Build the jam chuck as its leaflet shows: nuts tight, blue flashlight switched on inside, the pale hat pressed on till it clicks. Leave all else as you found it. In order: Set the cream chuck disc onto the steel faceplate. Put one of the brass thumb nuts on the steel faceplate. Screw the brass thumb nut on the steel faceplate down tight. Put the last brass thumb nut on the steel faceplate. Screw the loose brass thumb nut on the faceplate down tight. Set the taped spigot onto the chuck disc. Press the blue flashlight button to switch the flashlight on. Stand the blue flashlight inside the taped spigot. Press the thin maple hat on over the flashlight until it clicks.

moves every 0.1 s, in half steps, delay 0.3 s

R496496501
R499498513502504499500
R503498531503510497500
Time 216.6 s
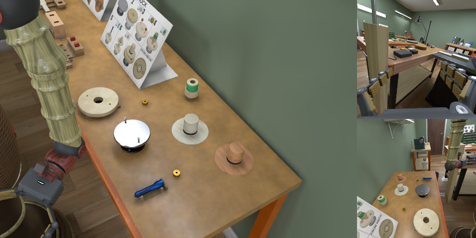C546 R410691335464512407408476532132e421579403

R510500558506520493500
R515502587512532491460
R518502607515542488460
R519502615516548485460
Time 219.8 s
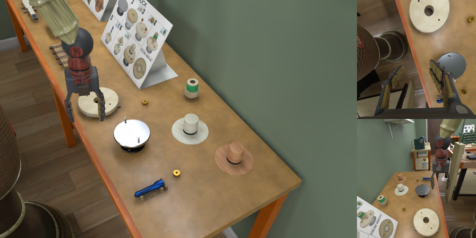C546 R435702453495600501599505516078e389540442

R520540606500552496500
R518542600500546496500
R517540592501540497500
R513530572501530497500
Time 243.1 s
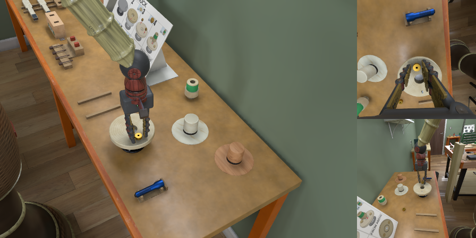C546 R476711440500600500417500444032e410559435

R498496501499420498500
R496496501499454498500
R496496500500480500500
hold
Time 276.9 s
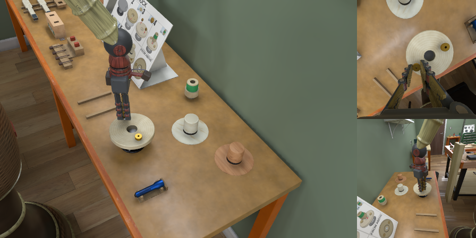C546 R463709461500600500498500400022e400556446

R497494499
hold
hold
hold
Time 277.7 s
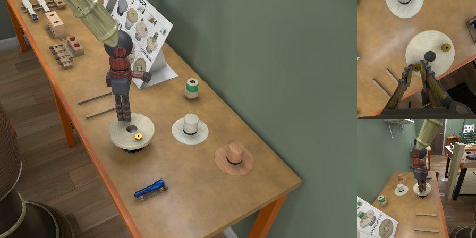C546 R463710461501600500498500400022e400556446

R485478500
R482484498499498503500
R485492500
hold
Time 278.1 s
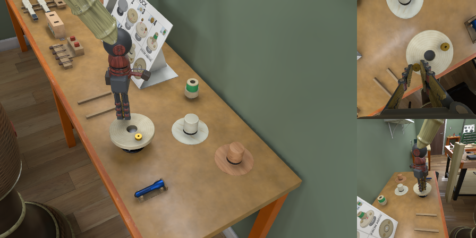C546 R461708461500600500498500400022e398554446

R498498501
hold
hold
R500498500
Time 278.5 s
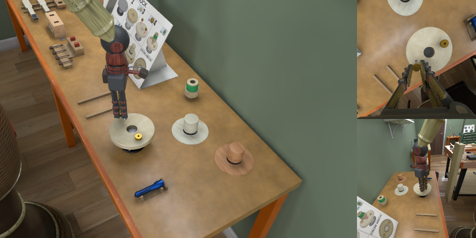C546 R460707462499600499499499400022e398554446

R504500499
R506504500
R506504500
R506504500
R506502500
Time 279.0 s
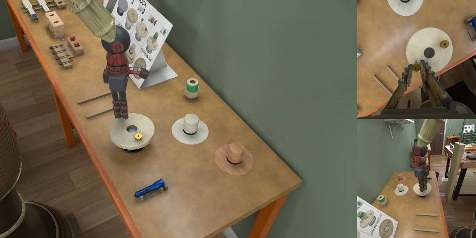C546 R461707461499600499499499400022e399555446

R504504499
R500506500
R498506501
R498506501
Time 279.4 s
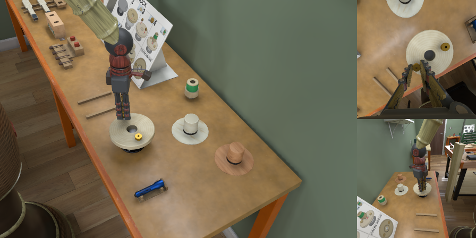C546 R463709462499600499499499400022e400556446

R498506501
R497506499
R498496501
hold
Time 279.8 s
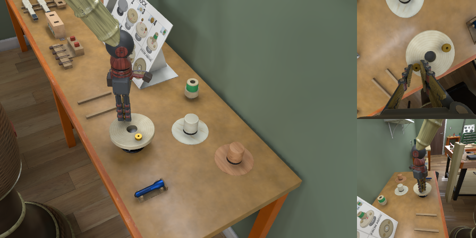C546 R463711462499600500499500400023e401557447

hold
hold
hold
hold
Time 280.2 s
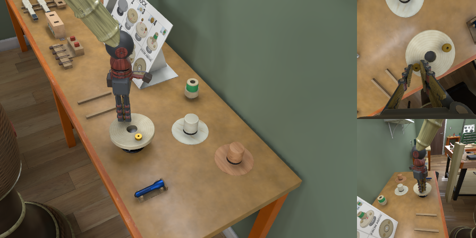C546 R463711462499600499499499400022e401557447

R498496501502546499500
R498496501502592499500
R498496501502614499500
R498496501502614499500
R498496501502616499500
R498496501502616499500
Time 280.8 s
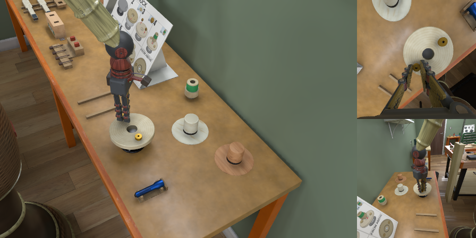C546 R463711462499600500460499408022e401557446

R500496500502616499500
R500496500501616497500
R500496500501616497500
R500496500501616497500
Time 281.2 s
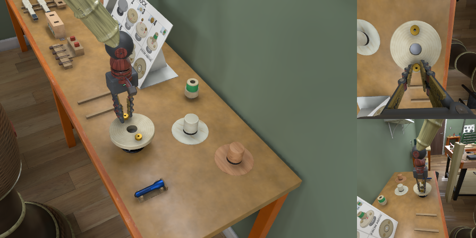C546 R463711461499600500406499466022e401557446

R500496500502618499500
R500496500502616499500
R500496500501616497500
R500496500501612497500
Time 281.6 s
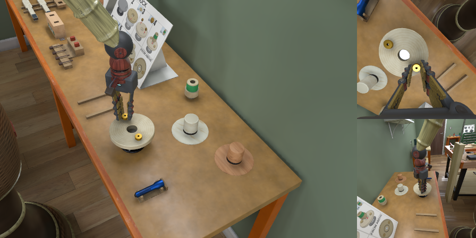C546 R462711461500600500411500546022e401557446

R500496500501586497500
R500496500500558500500
R500496500500542500500
R500496500499538498500
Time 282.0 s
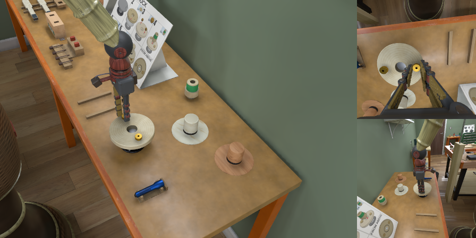C546 R462711462500600500470500596022e401557447

R500496500501538497500
R500496500501542497500
R500496500500568500500
R500496500500596500500
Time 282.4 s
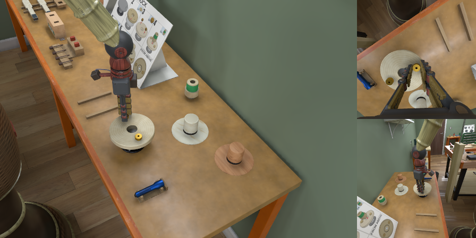C546 R462711462500600499501501600022e401557447

R500496500501612497500
R500496500501616497500
R499496498501616497500
R499496498501616497500
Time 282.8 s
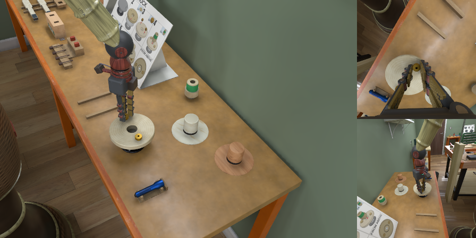C546 R462711462500600499560501580022e401558447

R499496498500616500500
R499496498500616500500
R499496498499616498500
R499496498499610498500
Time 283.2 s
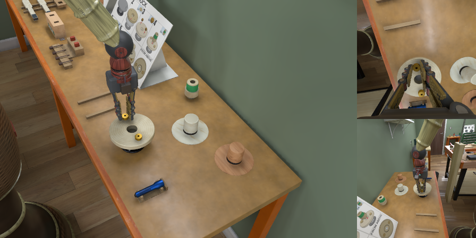C546 R462711462499600499598501520022e401558447

R499494498499586498500
R499494498499558498500
R499494498499542498500
R499494498499538498500
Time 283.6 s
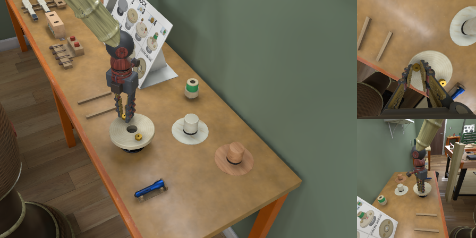C546 R463711462499600499584501445022e401558447

R497494499499538498500
R497496499499538498510
R497496499499532498500
R499496498500526500500
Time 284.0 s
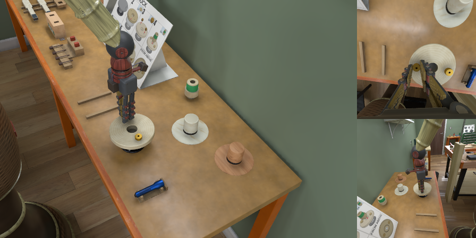C546 R463711462499600499560500420022e401558447

R499494498500516500500
hold
R496498500
R496498501
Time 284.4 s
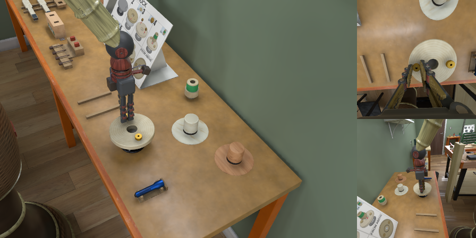C546 R463711461499600500544500410028e401558446

hold
hold
hold
R497498499500454500500
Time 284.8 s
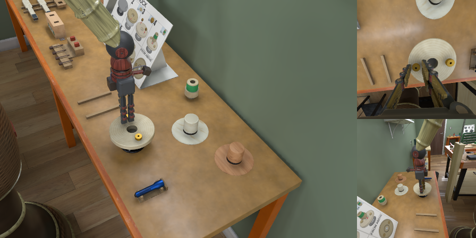C546 R463711462499600500543500410033e401558447

R497498499500408500500
R497496499500386500500
R498496501500384500500
R498496501500384500500
